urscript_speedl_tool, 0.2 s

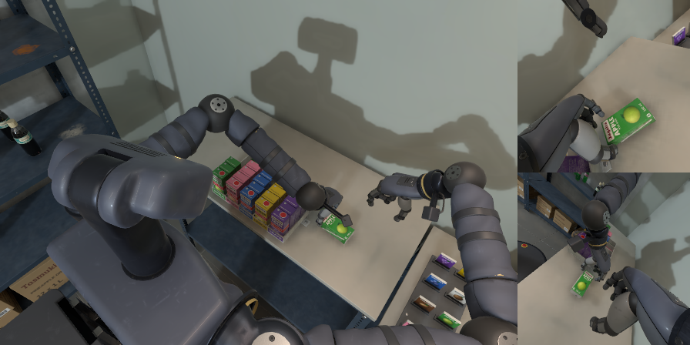R 322 695 454, 0 100 0, -77 0 64, 38, tips 15 11 124, 15 83 126, 6 44 74, -10 40 66, -21 39 59. L 205 834 526, 0 100 1, -69 0 -73, 38, tips 15 -10 124, 15 -83 125, 7 -43 74, -10 -40 66, -22 -39 60. Camera 877, -1 77 64, 100 1 0

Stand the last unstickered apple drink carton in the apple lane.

speedl(in_tool([0.000, 0.000, 0.000, 0.00, 0.00, 0.00]), a=5) # right
rq_move(154) # right
set_thumb([0.000, 0.000, 0.000]) # right
set_index([0.000, 0.000, 0.000]) # right
set_middle([0.000, 0.000, 0.000]) # right
set_ring([0.000, 0.000, 0.000]) # right
set_little([0.000, 0.000, 0.000]) # right
speedl(in_tool([-0.002, 0.002, 0.005, 0.00, 0.00, 0.00]), a=5) # left
rq_move(155) # left
set_thumb([0.000, 0.000, 0.000]) # left
set_index([0.000, 0.000, 0.000]) # left
set_middle([0.000, 0.000, 0.000]) # left
set_ring([0.000, 0.000, 0.000]) # left
set_little([0.000, 0.000, 0.000]) # left
